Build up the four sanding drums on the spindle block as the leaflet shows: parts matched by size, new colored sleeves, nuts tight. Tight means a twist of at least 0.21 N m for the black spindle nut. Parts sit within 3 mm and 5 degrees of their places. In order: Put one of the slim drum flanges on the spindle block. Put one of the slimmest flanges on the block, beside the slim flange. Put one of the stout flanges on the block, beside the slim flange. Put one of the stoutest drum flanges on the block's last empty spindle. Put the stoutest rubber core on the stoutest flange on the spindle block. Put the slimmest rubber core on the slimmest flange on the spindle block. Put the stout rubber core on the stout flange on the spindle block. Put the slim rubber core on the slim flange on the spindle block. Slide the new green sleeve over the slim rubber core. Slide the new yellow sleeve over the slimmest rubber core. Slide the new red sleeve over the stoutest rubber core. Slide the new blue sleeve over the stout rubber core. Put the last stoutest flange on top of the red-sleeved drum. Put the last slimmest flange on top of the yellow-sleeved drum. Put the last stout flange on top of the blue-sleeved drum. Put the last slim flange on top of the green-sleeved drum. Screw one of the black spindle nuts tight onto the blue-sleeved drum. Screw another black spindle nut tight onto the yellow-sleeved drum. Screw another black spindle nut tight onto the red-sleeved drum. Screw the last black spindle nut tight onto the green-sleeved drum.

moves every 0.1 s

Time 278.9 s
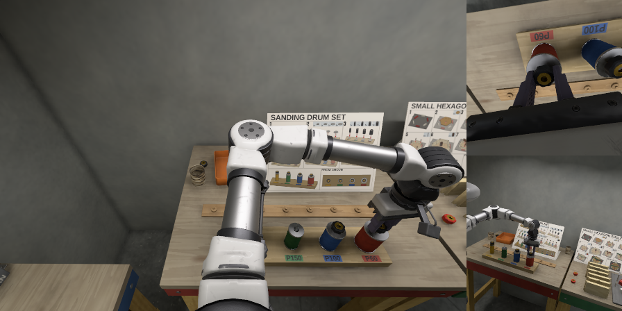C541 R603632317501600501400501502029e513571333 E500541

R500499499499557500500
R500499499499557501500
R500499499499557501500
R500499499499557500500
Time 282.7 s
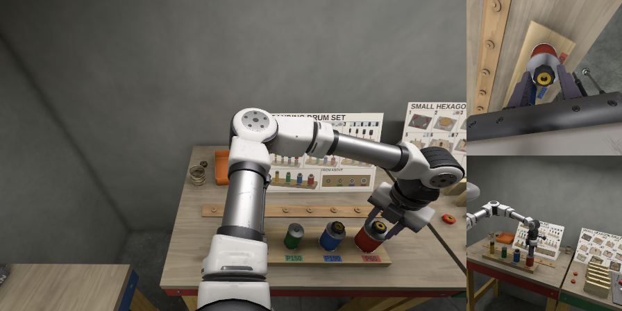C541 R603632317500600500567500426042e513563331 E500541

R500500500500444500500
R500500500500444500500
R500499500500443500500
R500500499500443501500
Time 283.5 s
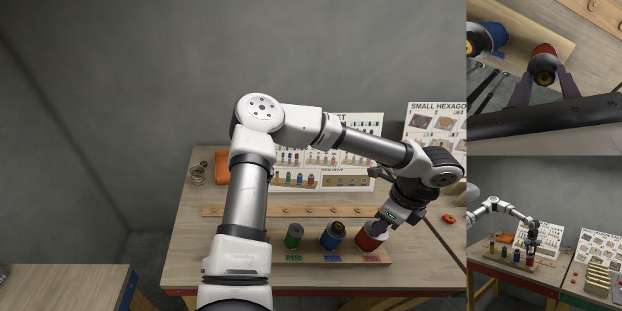C541 R603632317500600500575500566042e514554329 E500541

R500500499500465500500
R500500500
hold
hold
hold
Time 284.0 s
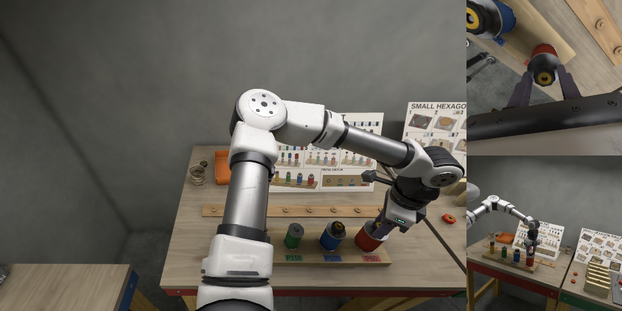C541 R603632317500600500559500581042e514552328 E500541

R500500500500500500460
R500500500500500500460
R500500500500500500460
hold
R499500499500500501471
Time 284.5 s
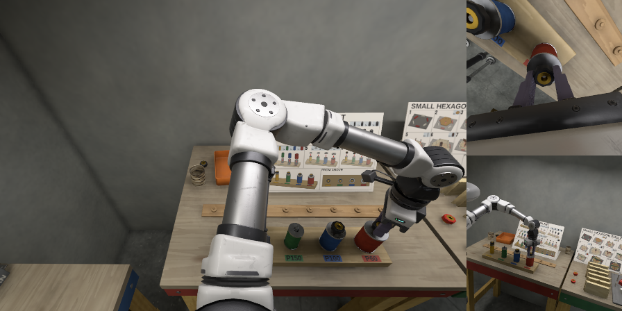C541 R603632317500600500559500581029e514552328 E500541

hold
R499500499500512500500
R500500499500533500500
R500500500500550500500
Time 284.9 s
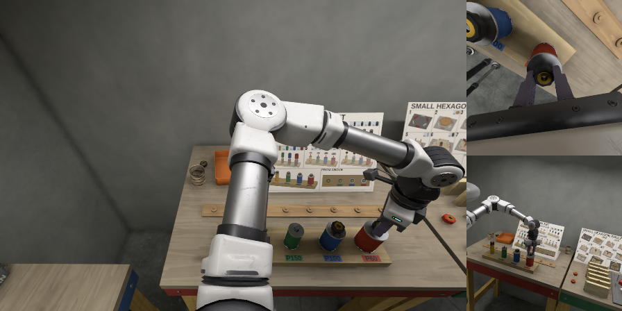C541 R603632317500600500573500569029e514553328 E500541

R500500500499556500500
R500500500500557500500
R500500500500557500500
R500500500499557500500
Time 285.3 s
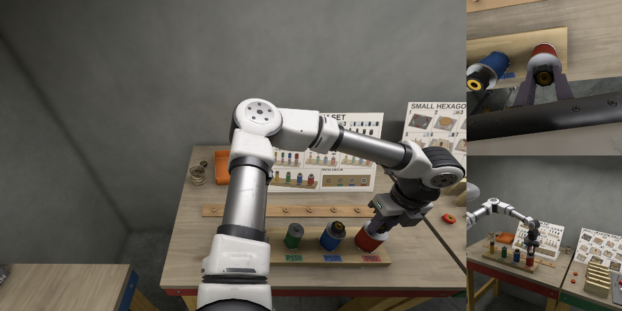C541 R603632317500600500600500507029e514558330 E500541

R500500500499557500500
R500500500500557500500
R500499500499557500500
R500499500499556500500
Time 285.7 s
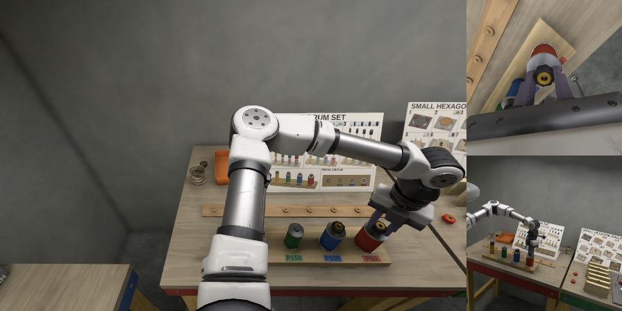C541 R603632317500600500569500427029e513562331 E500541

R500499500499556500500
R500499500499557500500
R501499500499557500500
R501499500499557500500
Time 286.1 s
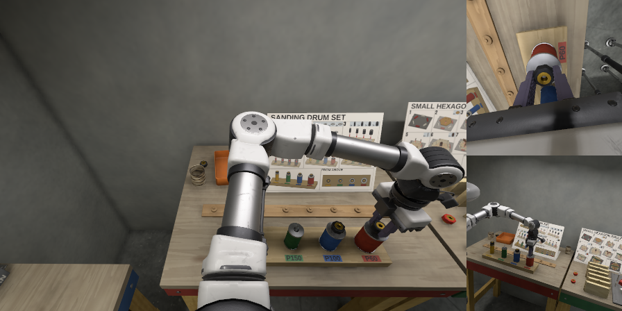C541 R602632317500600501508501400029e513565332 E500541

R501499499499557500500
R500499499499557500500
R500499499499557500500
R500499499499557500500
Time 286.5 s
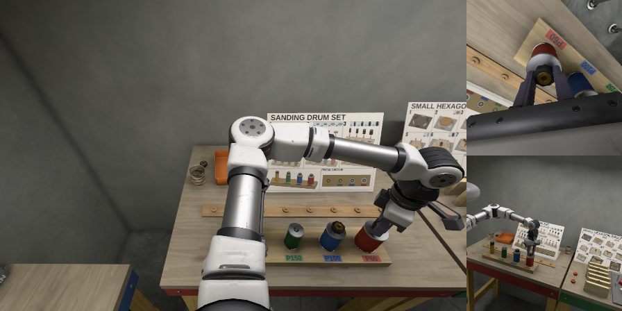C541 R602632317500600501428501431029e513568332 E500541

R500499499499557500500
R500499499499557500500
R500499499499557500500
R500499499499557501500
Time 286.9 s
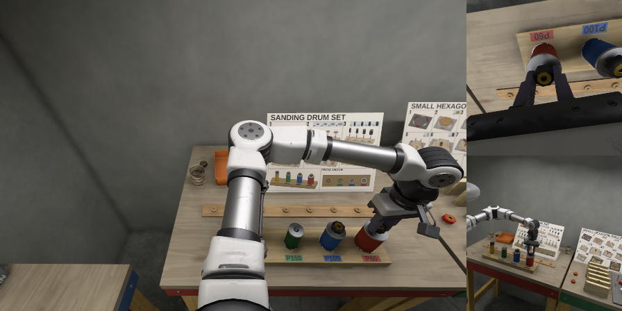C541 R603632317501600501400501492029e512571333 E500541

R500499499499557501500
R500499499499557501500
R500499499499557501500
R500499499499557501500
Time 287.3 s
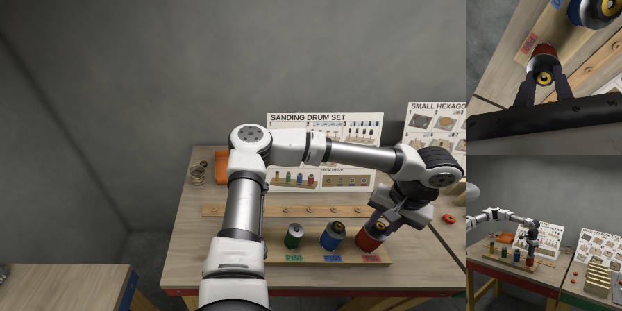C541 R603632317501600500424500565029e513573333 E500541

R499499499500557500500
R499498499500545500500
R499498499500524500500
hold
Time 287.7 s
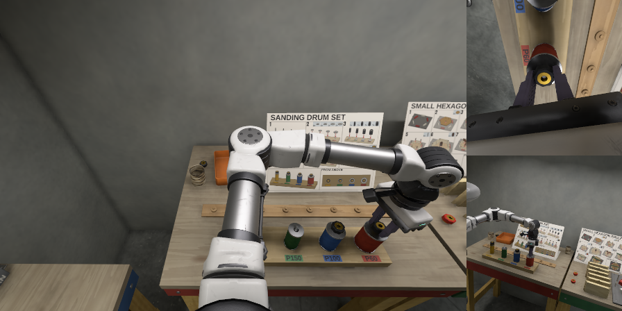C541 R603632317500600500484500599029e513574333 E500541

hold
hold
R499498499500500500513
hold
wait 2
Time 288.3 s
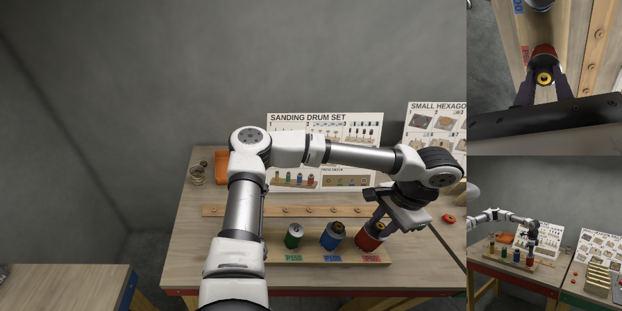C541 R603632316500600500485500599035e513574333 E500541

hold
R500500501
R501501501500488500500
R500501500500467500500
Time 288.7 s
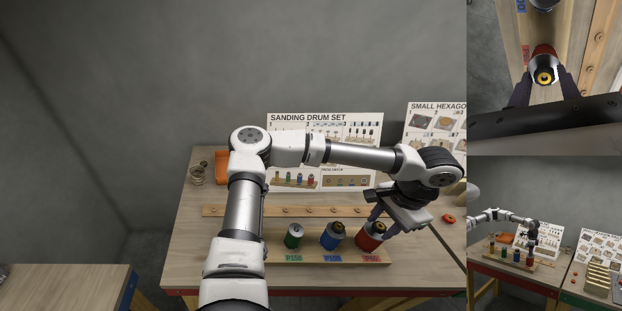C541 R603632317500600500475500597042e513574333 E500541

R500500500500450500500
R500500500500444500500
R500500500500443500500e500499500
R500500500500443501500
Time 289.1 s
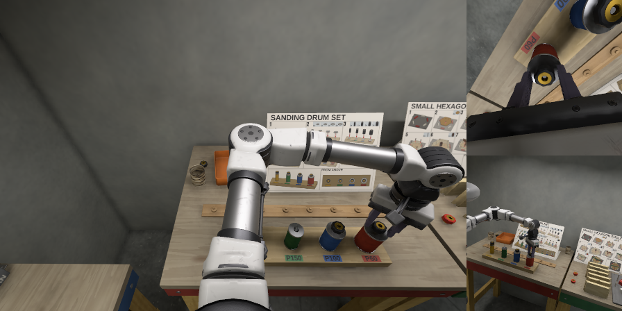C541 R603632317501600500420500560042e513573333 E500541

R500500500500443500500
R500500500500443500500
R499500500500443500500
R500500500500443500500
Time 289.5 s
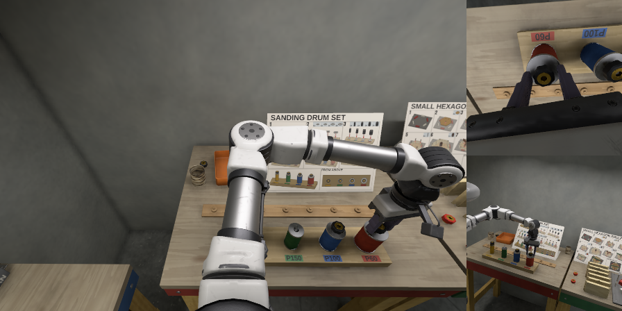C541 R603632317500600500401500486042e513571333 E500541

R500500500500444500500
R500500500500444500500
R500500500500443500500
R500500500500443500500
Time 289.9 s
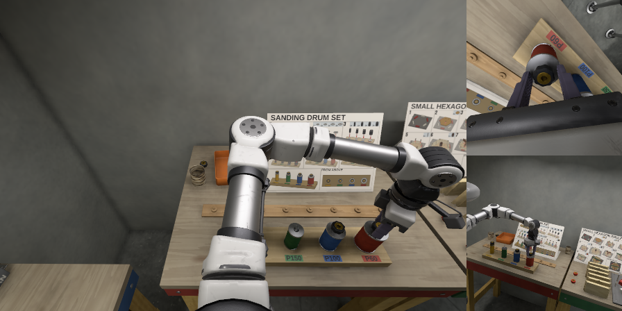C541 R603632317500600500448500415042e513568332 E500541

R500500500500443500500e500495499
R500500500500443500500
R500500500500443500500
R500499500501443500500
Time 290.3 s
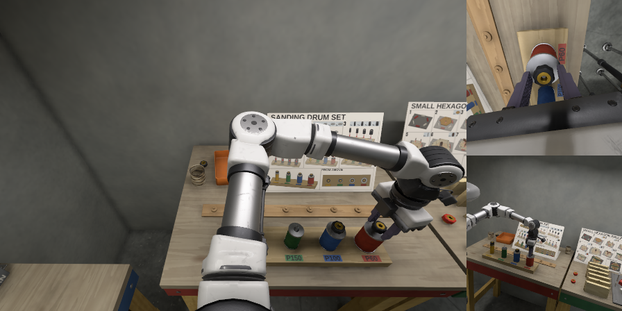C541 R603632317500600500524500403042e513565332 E500541

R500500500501444501500
R500500500500444500500
R500500500500443500500e500495499
R500500500500443500500
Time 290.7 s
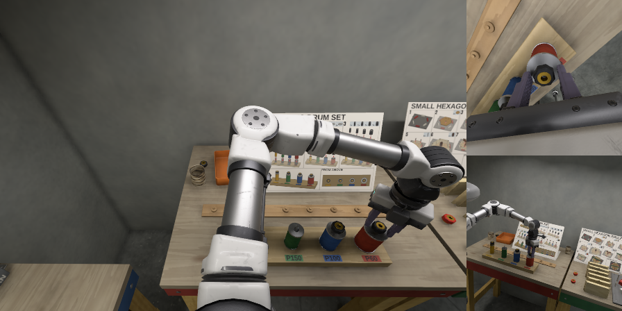C541 R603632317500600500585500448042e513562331 E500541

R500500500500443500500
R500500500500443500500
R500500499500443500500
R500500499500443501500
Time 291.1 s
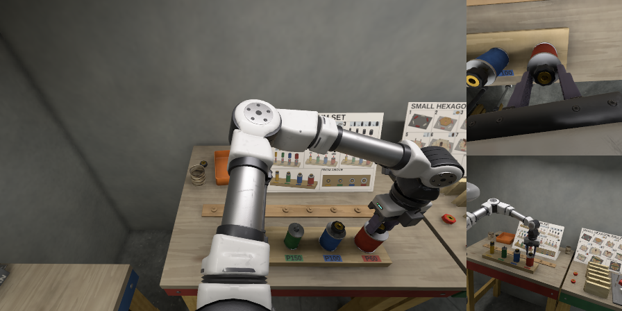C541 R603632316500600500597500524042e514558330 E500541

R500500500500444501500
R500500500500444501500
R500500500501455500500
R500499500501475500500
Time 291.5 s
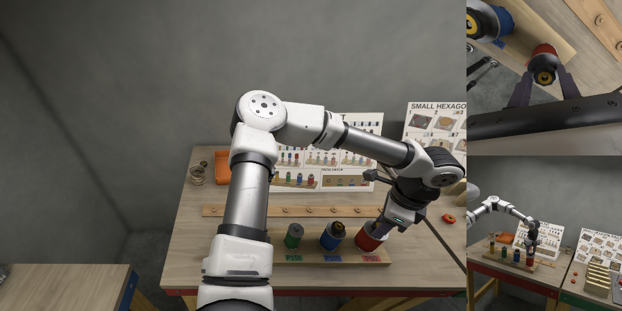C541 R603632317500600500560500580042e515553328 E500541

hold
hold
hold
R500500500500501500460
R500500500500500500460
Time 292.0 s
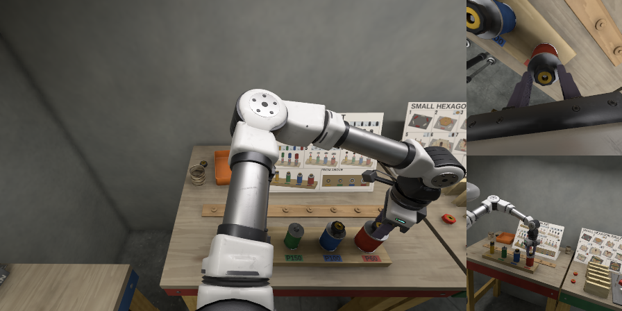C541 R603631317500600500559500581042e515552328 E500541

R500500500500500500460
R500500500500500500464
hold
hold
R500500499499512500500
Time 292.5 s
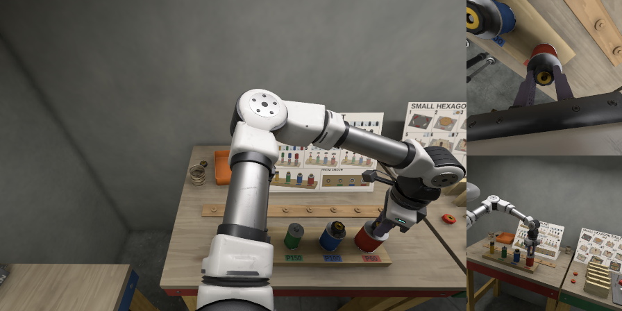C541 R603631317500600500559500581029e515552328 E500541

R500500499499533500500
R500500499499550500500
R500500499499556500500
R500500500499557500500
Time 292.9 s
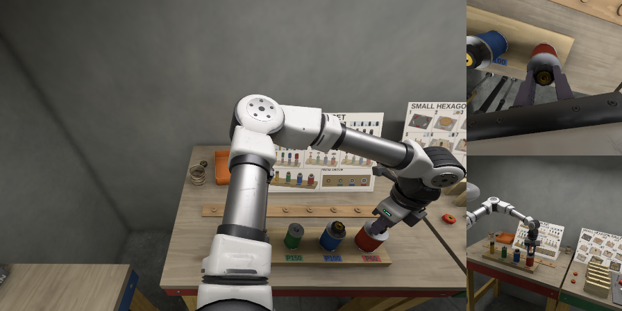C541 R603631317500600501593500536029e514556329 E500541

R500500500499557500500
R500500500499557500500
R500500500499556500500
R500500500499556500500
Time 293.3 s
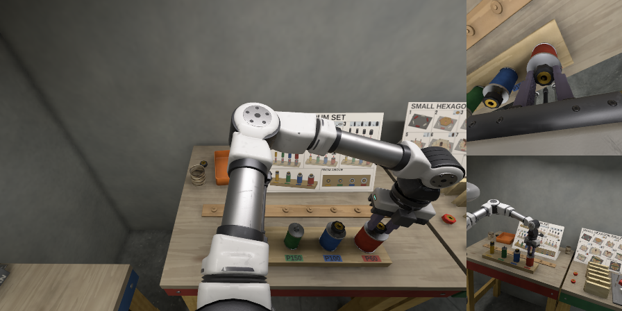C541 R603632317500600501595500469029e513560331 E500541

R500500500499557500500
R500500500499557501500
R500500500499557501500
R500500500499557500500
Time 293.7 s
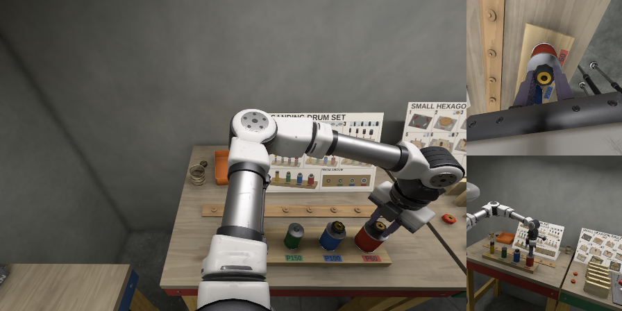C541 R603632317500600500536500407029e513564332 E500541

R500500500500557500500
R500500500500557500500
R501500499499557500500
R501499499499557500500
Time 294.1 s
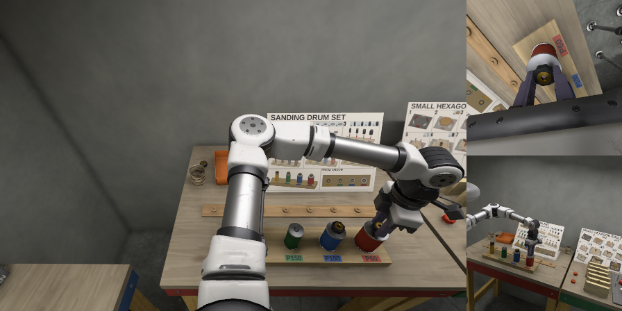C541 R603632317500600501460501409029e513567332 E500541

R500499499499557500500
R500499499499557500500
R500499499499557500500
R500499499499557500500
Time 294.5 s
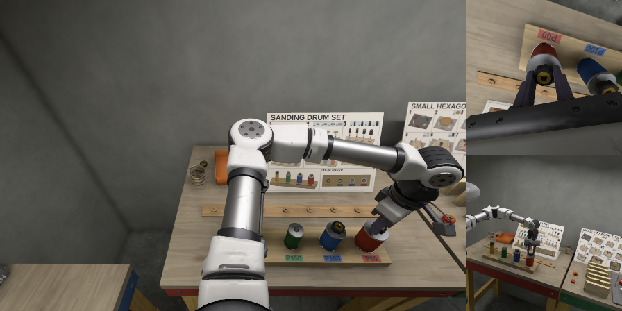C541 R603632317500600501407501464029e513570333 E500541

R500499499499557500500
R500499499499557500500
R500499499499557500500
R500499499499557500500
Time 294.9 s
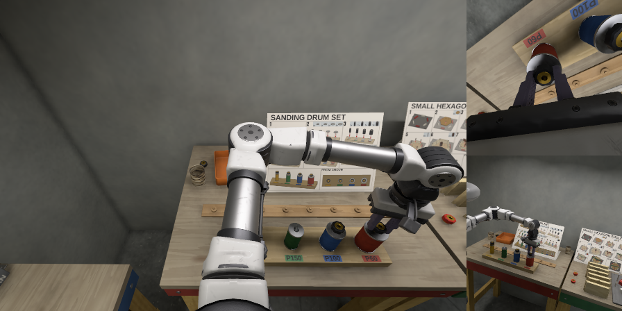C541 R603632317501600500405500531029e513572333 E500541

R500499499500557501500
R500499499500557501500
R500499499499557500500
R499499499500545501500
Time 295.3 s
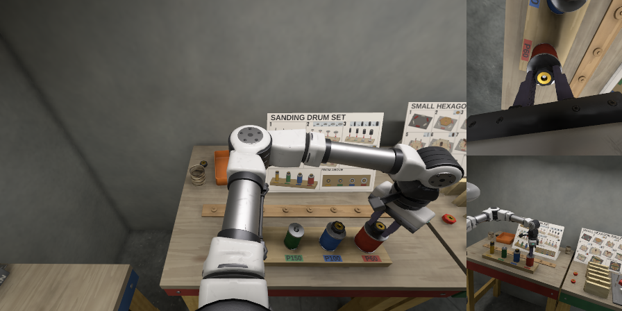C541 R603632317501600500455500589029e513574333 E500541

R499499499500524501500
hold
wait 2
R499499499500500501513
hold
